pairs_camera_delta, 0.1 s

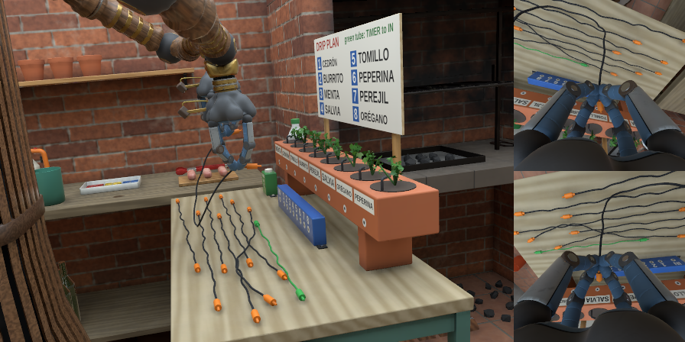R -50 -18 1143, 14 97 19, 67 -23 71, 1, tips 0 -10 176, 9 0 175, 0 11 176, -11 -2 176. L -96 -117 1360, 13 97 22, -95 5 32, 1, tips 0 9 176, 9 0 176, 1 -11 177, -10 1 176. Base. Camera 434, -9 -98 -20

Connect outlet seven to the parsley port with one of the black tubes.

R: position x=+14 y=+30 z=+26 rotation rx=-0.2 ry=-5.1 rz=-1.0 grip=-1 thumb thumb_x=+0 thumb_y=+22 thumb_z=-16 index index_x=-32 index_y=+0 index_z=-25 middle middle_x=+0 middle_y=-33 middle_z=-27 ring ring_x=+33 ring_y=+2 ring_z=-26 | L: position x=+23 y=+21 z=+5 rotation rx=+0.4 ry=+4.6 rz=+1.0 grip=-1 thumb thumb_x=+0 thumb_y=-23 thumb_z=-17 index index_x=-34 index_y=+0 index_z=-28 middle middle_x=+0 middle_y=+36 middle_z=-29 ring ring_x=+33 ring_y=-1 ring_z=-27 | base forward=+0 left=+0 turn_left=+0.0
